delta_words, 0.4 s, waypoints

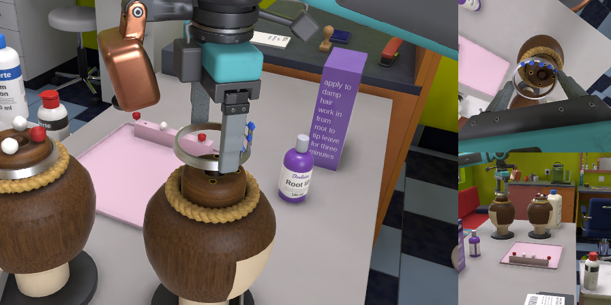R 4 264 440, 0 100 1, 36 1 -93, 88. Camera 549, 5 54 84, 100 -8 0

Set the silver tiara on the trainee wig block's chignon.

R right 4 down 5 near 16 ccw 2 close 2
